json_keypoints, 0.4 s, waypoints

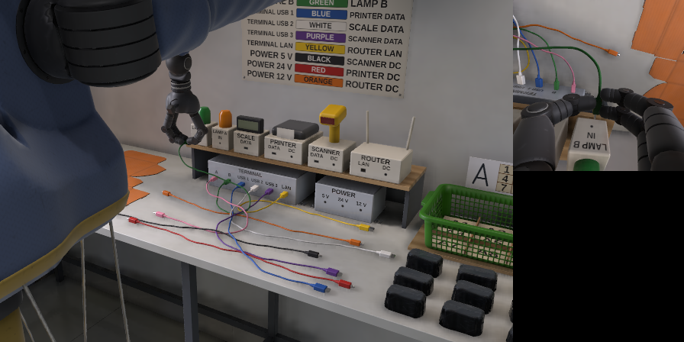R 804 110 161, 12 3 -99, -2 100 2, 4, tips 0 -15 159, 15 11 159, -15 12 161. Base. Camera -550 -763 662, 85 39 -35, 42 -91 0
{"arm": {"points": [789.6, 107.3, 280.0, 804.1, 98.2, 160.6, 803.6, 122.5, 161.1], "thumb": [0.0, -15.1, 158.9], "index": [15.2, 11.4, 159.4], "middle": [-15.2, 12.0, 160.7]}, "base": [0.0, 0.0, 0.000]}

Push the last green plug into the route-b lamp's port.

{"arm": {"points": [798.2, 104.5, 274.4, 813.7, 97.9, 155.1, 813.3, 117.9, 155.7], "thumb": [0.0, -5.1, 152.9], "index": [15.2, 4.3, 156.4], "middle": [-15.2, 1.9, 155.7]}, "base": [0.1, 0.0, 0.000]}
